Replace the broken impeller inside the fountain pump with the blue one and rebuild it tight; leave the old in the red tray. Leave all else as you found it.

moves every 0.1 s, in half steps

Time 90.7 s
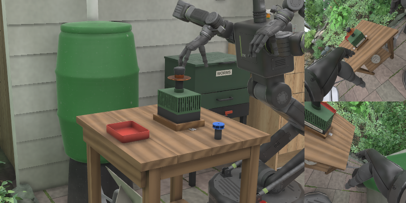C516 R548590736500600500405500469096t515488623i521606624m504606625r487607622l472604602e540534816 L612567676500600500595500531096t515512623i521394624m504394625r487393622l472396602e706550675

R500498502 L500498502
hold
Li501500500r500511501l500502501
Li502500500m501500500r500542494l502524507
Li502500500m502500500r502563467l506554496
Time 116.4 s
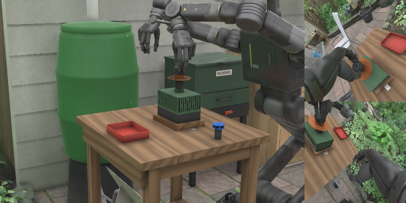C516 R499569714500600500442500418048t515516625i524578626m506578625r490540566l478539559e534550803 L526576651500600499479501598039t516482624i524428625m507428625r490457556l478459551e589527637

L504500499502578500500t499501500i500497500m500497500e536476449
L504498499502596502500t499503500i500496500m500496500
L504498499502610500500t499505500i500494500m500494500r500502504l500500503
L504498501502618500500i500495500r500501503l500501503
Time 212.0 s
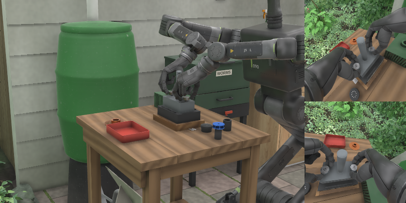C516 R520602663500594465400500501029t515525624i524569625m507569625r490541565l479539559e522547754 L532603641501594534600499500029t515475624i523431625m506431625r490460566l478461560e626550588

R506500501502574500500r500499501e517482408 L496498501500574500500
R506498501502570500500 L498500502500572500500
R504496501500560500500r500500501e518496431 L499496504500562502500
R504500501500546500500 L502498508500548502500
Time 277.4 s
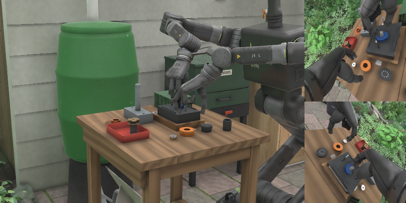C516 R526604652502600497443499418014t514533624i524560626m506564625r490543556l478541551e523543751 L535610615501600500599500484066t515494625i524413626m507413626r490459566l479461559e632551586

R444434514t501488500i500513500r500497504l500499504e505474522 L487548517500464500500e470498511
R418442519502502502500m500504500r500499506l501499506 L491548514500468500500e470504511
R399448524 L492536510498476502500
R397460524502500502500 L498528509500486500500
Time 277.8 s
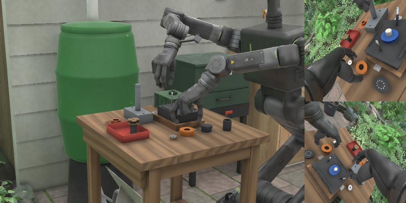C516 R511592655501600498443499418037t515521624i524573626m506573625r490540563l479539558e523540756 L532619617500600500600500506066t515494625i524413626m507413626r490459566l479461559e627552587

R397468524502500502500t500499500r500500502l500500502 L501516504500494500500
R404474520r500500502l500500501 L502508500
R420484517 L502502500
R438494515500500502500
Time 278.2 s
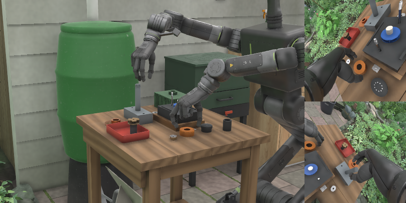C516 R492587659501600500443500418038t515521624i524573626m506573625r490540566l479539559e523542757 L532622618500600500600500508066t515494625i524413626m507413626r490459566l479461559e626553587

R461502510
R479508507
R494510501
R500506502
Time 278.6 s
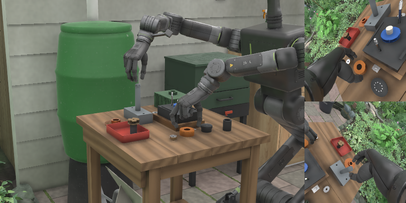C516 R486589661500600500443500418038t515521624i524573626m506573625r490540566l479539559e522544757 L532622618500600500600500508066t515494625i524413626m507413626r490459566l479461559e626553587

R502502502
hold
hold
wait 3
R504498499 L502498500
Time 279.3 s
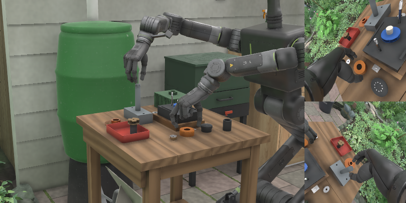C516 R486590661500600500443500418038t515521624i524573626m506573625r490540566l479539559e522544757 L532622618500600500600500508066t515494625i524413626m507413626r490459566l479461559e626553587

hold
hold
hold
R502506502t500503500i499497500m501498500e502496498 L503510503t500499500i500502500m500501500
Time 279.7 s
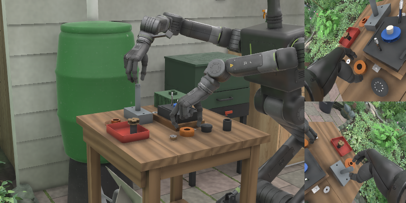C516 R486590660500600500443500418037t515521624i524573626m506573625r490540566l479539559e522544757 L532622617500600500600500508066t515494625i524413626m507413626r490459566l479461559e626553587

R502518502i499498500m500499500 L503520503t500496500m500503499
R502530502t501510498i499495499m500496499r500500498l500500499 L503524503t500499500m500501500
R502544502t500501500i500499500m500499500r500500501l501500500 L502520502t500495500i499503500m500503500
R500550502t500506499i500496499m500497499r500500499l500500499 L500512502t500501500i499500500m500499500
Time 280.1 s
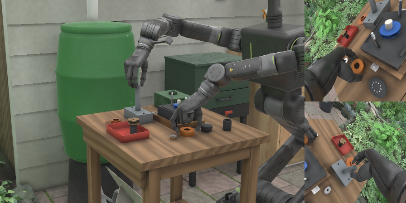C516 R487597660500600500443500418028t515526624i523569625m506570625r490540566l479539559e522546757 L532626617500600500600500508059t515490625i524416626m506415625r490459566l479461559e626555587

R500552502t500497501i500501500m500500501r500500501l500500501 L502508502i500499500m500499500
R500552502t500497501 L502502502
R502548502
R502538502
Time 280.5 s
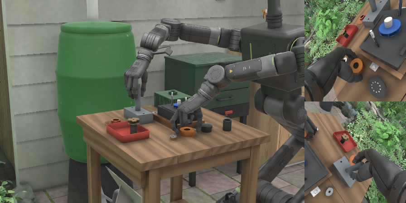C516 R487607660500600500443500418031t515524625i523570625m506570625r490540566l479539560e521551757 L533627618500600500600500508063t515492625i524414626m507414625r490459566l479461559e626556587

R502526502
R502514502e499502494
R502508502
hold
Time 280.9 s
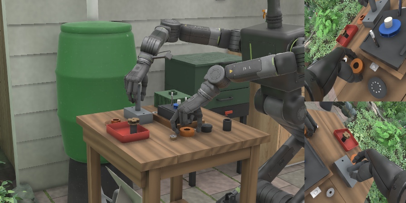C516 R487610660500600500443500418031t515524625i523570625m506570625r490540566l479539560e520552757 L532627618500600500600500508063t515492625i524414626m507414625r490459566l479461559e626556587

hold
R500498502
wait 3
Lt500496500i500504500m500505500
hold
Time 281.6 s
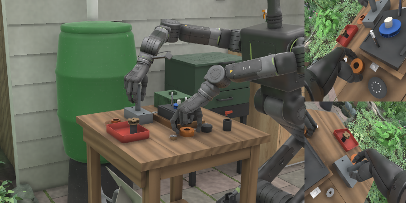C516 R486611660500600500443500418031t515524625i523570625m506570625r490540566l479539560e520552757 L532627618500600500600500508059t515490625i524416626m506417625r490459566l479461559e626556587

Lt500496500i500505500m500505500
Lt500497500i500505500m500505500
Lt500496500i500505500m500505500
Li500505500m500505500
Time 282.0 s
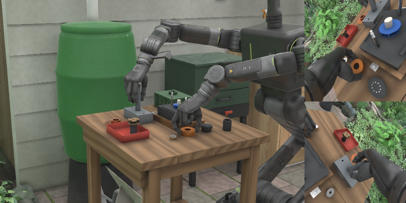C516 R486611660500600500443500418031t515524625i523570625m506570625r490540566l479539560e520552757 L532627618500600500600500508050t515487625i524422626m506423626r490459566l479461559e626556587

Lt500501500i500502500m500501500
Lt501493499i500503499m500503499r500500499
Lt501484498i499506499m500506498r500500497l500499498
Lt501478496i499509498m500509497l501500497
Lr500500497l501500497
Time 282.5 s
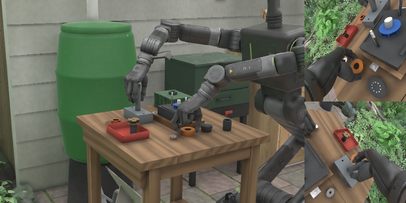C516 R486611660500600500443500418031t515524625i523570625m506570625r490540566l479539560e520552757 L532627618500600500600500508047t515485624i524423625m507424625r490459563l479461557e626556587

Lt501479496i499512498m499511497r500500497l501500497
L500496502r500500497
L500492502r500500497l500500498
L500482502m500511498r500500497l500500498
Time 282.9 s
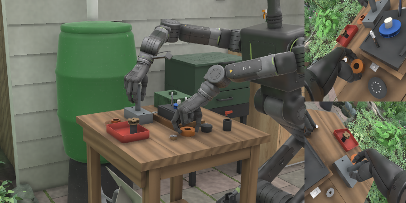C516 R486611660500600500443500418031t515524625i523570625m506570625r490540566l479539560e520552757 L532627618500600500600500508046t515485624i524423625m506424625r490460560l479461554e626556587

L502468502
L503444503e506472501
L501418506r499499498l500499499e503458505
L497402517e504452507
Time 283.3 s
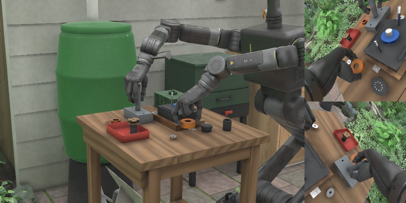C516 R487611660500600500443500418031t515524625i523570625m506570625r490540566l479539560e520553757 L532617618500600500600500508046t515485624i524423625m506424625r490459558l479461552e627551587

L495394532e495450513
R502500502 L493400553r500498499l500499499e482450520
L490412570
L485430585500498500500
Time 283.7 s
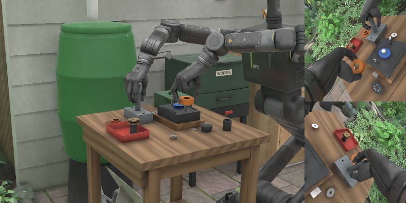C516 R487611660500600500443500418031t515524625i523570625m506570625r490540566l479539560e520553757 L531598627500600500600500508046t515485624i524423625m506424625r490458556l478459551e625541591

L484448597
L482476600
L485504595e442486543
L489528574e452494535
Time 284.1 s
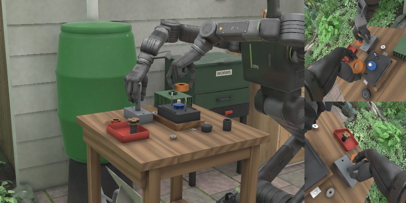C516 R487611661500600500443500418031t515524625i523570625m506570625r490540566l479539560e520553757 L527592646500600500600500509046t515485624i524423625m506424625r490457556l478459551e614536599

L494542546
L498540519
L503536505
L502520500
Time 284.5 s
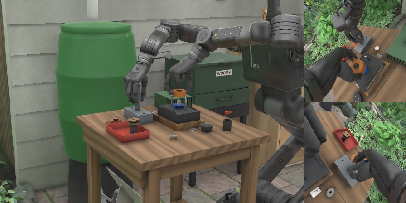C516 R487611661500600500443500418031t515524625i523570625m506570625r490540566l479539560e520552756 L526600652500600500600500509046t515485624i524423625m506424625r490457556l478459551e609538602

L502510500
L502504500
hold
hold
